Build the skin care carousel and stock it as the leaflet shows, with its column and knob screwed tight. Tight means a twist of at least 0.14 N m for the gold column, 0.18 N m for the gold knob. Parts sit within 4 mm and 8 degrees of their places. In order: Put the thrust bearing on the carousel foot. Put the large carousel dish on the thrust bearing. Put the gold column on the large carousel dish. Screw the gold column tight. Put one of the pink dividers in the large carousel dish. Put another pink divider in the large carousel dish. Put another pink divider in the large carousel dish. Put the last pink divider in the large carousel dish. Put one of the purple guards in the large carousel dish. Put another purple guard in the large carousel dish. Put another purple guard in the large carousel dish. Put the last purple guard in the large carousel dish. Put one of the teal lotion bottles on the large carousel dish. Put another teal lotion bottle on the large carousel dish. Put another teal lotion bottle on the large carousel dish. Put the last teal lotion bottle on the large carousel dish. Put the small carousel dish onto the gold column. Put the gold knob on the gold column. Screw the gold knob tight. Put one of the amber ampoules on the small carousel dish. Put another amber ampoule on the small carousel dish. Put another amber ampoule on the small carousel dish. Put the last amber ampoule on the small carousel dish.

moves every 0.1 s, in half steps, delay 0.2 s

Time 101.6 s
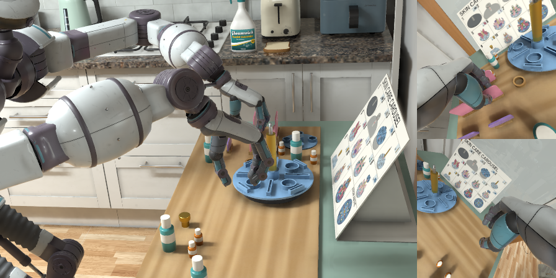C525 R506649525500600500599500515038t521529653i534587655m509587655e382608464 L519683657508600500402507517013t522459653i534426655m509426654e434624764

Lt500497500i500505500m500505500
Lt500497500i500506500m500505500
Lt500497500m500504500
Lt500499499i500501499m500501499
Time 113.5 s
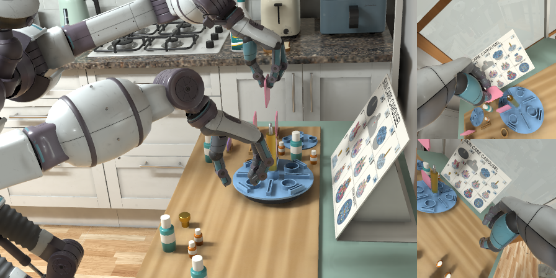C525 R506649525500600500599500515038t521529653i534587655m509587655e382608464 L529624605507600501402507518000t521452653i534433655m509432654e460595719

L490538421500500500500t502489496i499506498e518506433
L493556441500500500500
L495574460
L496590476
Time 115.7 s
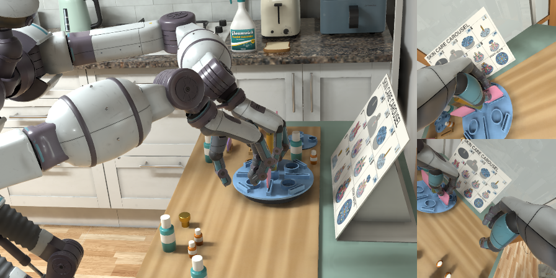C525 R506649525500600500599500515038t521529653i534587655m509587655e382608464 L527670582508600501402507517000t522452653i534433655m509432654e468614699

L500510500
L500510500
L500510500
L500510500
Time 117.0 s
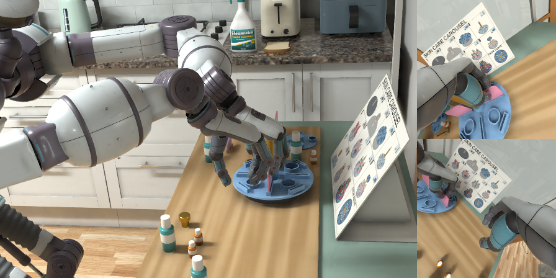C525 R506649525500600500599500515038t521529653i534587655m509587655e382608464 L527675582508600501402508517000t522452653i534433655m509432654e468617699

hold
Lt500501500i500499500m500499500
Li500499500m500499500
Lt500503500i500497500m500497500
Lt500506500i500493500m500494500
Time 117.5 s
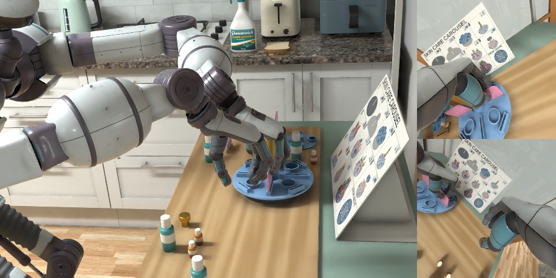C525 R506649525500600500599500515038t521529653i534587655m509587655e382608464 L527675582508600501402508517003t522454653i534432655m509431654e468617699

hold
Lt500503500
L500496500i499498500
L500476500e499480503
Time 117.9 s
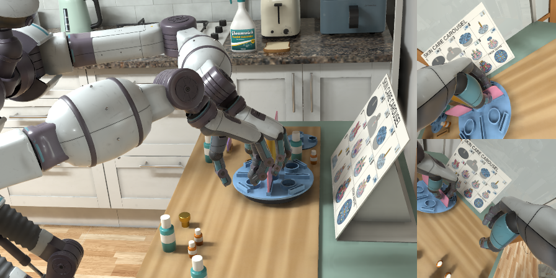C525 R506649525500600500599500515038t521529653i534587655m509587655e382608464 L527675582508600501402508517013t522459653i534426655m509425654e468617699

L500448500e499470503
L501418502e498458501
L499406504e496454506
L503402514e492450515
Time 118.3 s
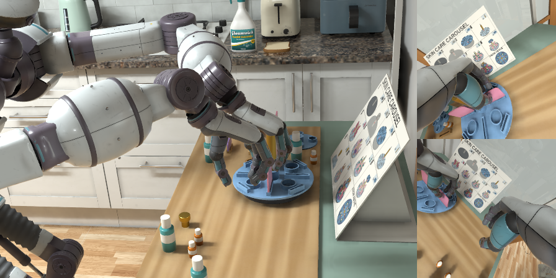C525 R507649525500600500599500515038t521529653i534587655m509587655e382608464 L527669582508600501402508517015t522460653i533424655m509424654e468614699

L503416528e492458520
L507430546e489468535
L510438562e486474551
L512452580498500501500e479484570
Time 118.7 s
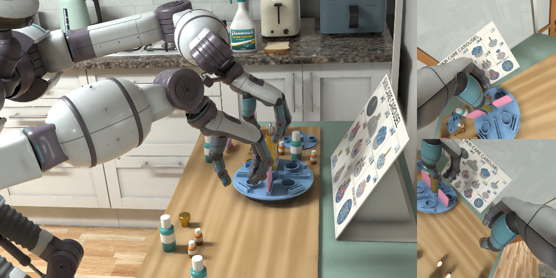C525 R506649525500600500599500515038t521529653i534587655m509587655e382608464 L527651585508600501402508517015t522460653i533424655m509424654e467605702

L515464594e475490578
L518474606e470492586
L518486610e468504587
L518494612e464512588
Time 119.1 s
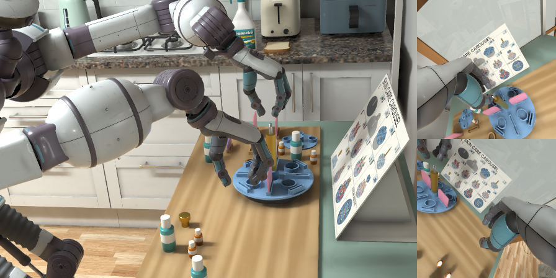C525 R506649525500600500599500515038t521529653i534587655m509587655e382608464 L529640601509600500402508517015t522460653i533424655m509424654e463601715

L516506611e461512585
L518516610e458516584
L518518610e457520580
L518522610e454522577
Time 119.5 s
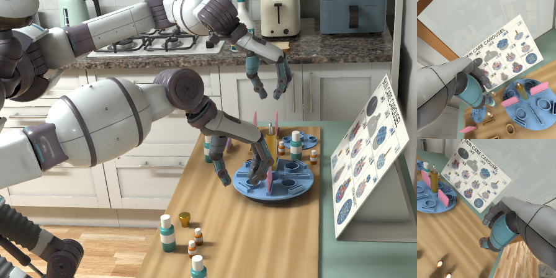C525 R506649525500600500599500515038t521529653i534587655m509587655e382608464 L532639624508600500402508517015t522460653i533424655m509424654e455602734

L517532608e453524573
L518536606e451524569
L518544604e453528562
L517552600e455528555
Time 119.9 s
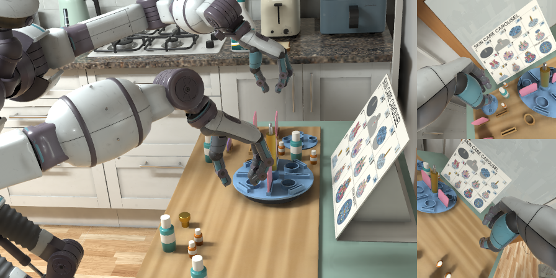C525 R506649525500600500599500515038t521529653i534587655m509587655e382608464 L536643647508600500402508517015t522460653i533424655m509424654e445607750

L515556594e456528551
L513560584e460524543
L512568574
L510564554
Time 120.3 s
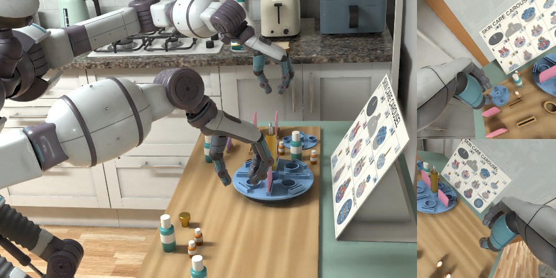C525 R507648525500600500599500515038t521529653i534587655m509587655e382608464 L539653667508600500402508517015t522460653i533424655m509424654e436612762

L506562536
L504550520
L503538509
L499522504
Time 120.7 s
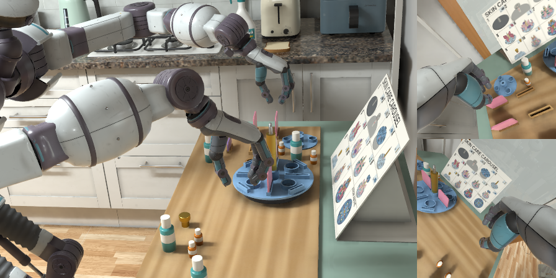C525 R506649525500600500599500515038t521529653i534587655m509587655e382608464 L541667680507600500402507517015t522460653i533424655m509424654e430618767

hold
hold
hold
L499516498498502501500
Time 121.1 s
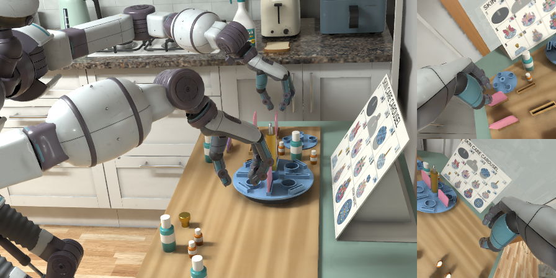C525 R506649525500600500599500515038t521529653i534587655m509587655e382608464 L541672681508600500402507517015t522460653i533424655m509424654e429620768

L499530496e500504500
L499540498
L500534500
L498532501
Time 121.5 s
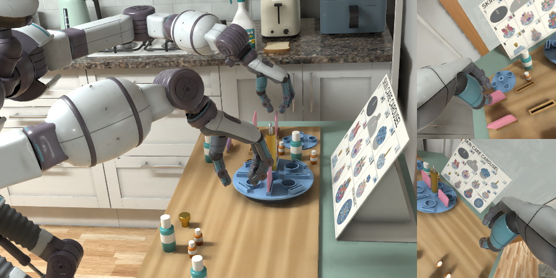C525 R506649525500600500599500515038t521529653i534587655m509587655e382608464 L541676681507600499402507518015t522460653i533424655m509424654e429621768

L500522500
L500512500
L500504500
L500500500
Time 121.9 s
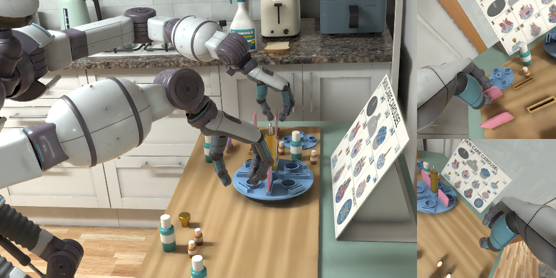C525 R506649525500600500599500515038t521529653i534587655m509587655e382608464 L541682681507600499402507518015t522460653i533424655m509424654e429623768

hold
Lt500499500i500502500m500501500
Lt500496500i500505500m500505500
Li500505500
Lt500496500i500506500m500505500
Lt500496500i500506500m500505500
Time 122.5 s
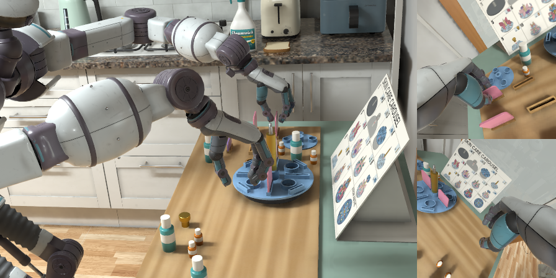C525 R506649525500600500599500515038t521529653i534587655m509587655e382608464 L541682681507600499402507518013t522459653i533426655m509426654e429623768

Li500506500m500505500
Lt500496500m500505500
Lt500498499i500502499m499501499
Lt500493497i499503498m499501498
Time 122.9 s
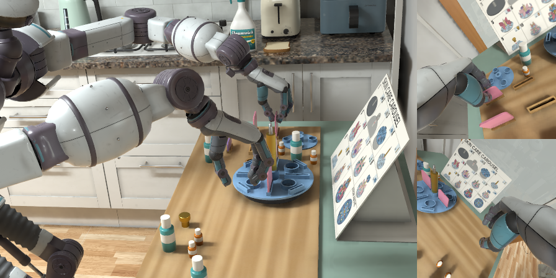C525 R506649525500600500599500515038t521529653i534587655m509587655e382608464 L541682681507600499402507518002t522455653i534432655m509432655e429623768

Lt501489496i499505497m499503497
L500498500i499505498m500504498
L500484500
L500468500
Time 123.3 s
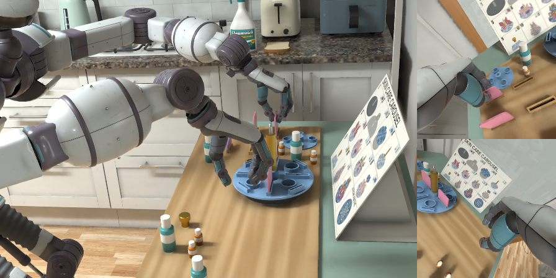C525 R506649525500600500599500515038t521529653i534587655m509587655e382608464 L541682681507600499402507518000t521453652i534433654m509433654e429623768

L500464500
L499472498
L500484500
L500494500
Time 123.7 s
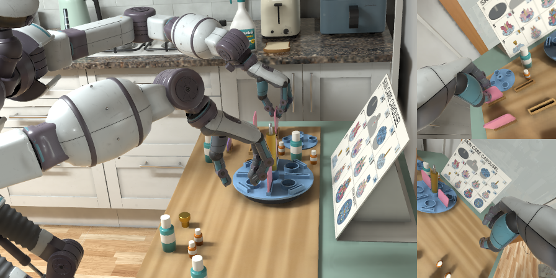C525 R506649525500600500599500515038t521529653i534587655m509587655e382608464 L541678681508600499402508518000t522453652i534434654m509433654e429622768

hold
hold
L491478492500506500500e497486503
L482456483500512500500e497478503
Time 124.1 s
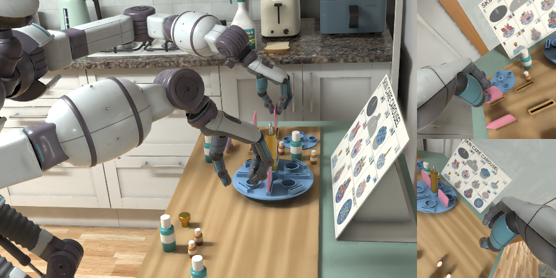C525 R506649525500600500599500515038t521529653i534587655m509587655e382608464 L541675681507600499402507518000t522453652i534434654m509433654e429621768

L464444468500524500500
L451450453501532502500
L446458444501538502500
L446468440501540502500
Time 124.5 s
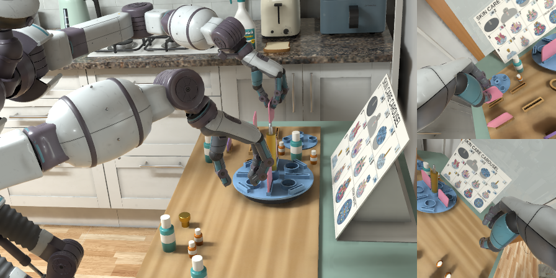C525 R506649525500600500599500515038t521529653i534587655m509587655e382608464 L536667676507600499405507530000t522453652i534434654m509433654e428618769

L450476439500540500500
L452480438498540501500e509490491
L456484437499540503500
L461486435499540503500
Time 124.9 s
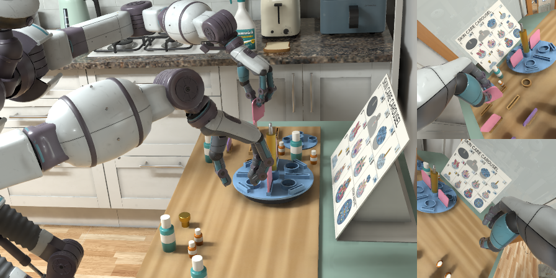C525 R506649525500600500599500515038t521529653i534587655m509587655e382608464 L525661663507600498417507555000t522453652i534434654m509433654e428617769

L465490434499540503500
L469492432499540503500
L473494431501540502500e533500468
L477496430500540500500e539498459
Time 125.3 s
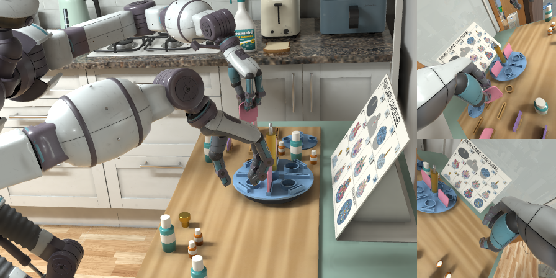C525 R506649525500600500599500515038t521529653i534587655m509587655e382608464 L517658650505600496436506576000t522453652i534434654m509433654e431616766

L480496429498538501500e542502454
L482502428499538503500e544508449
L488502426499540503500e548510442
L492506425500540500500e549512437
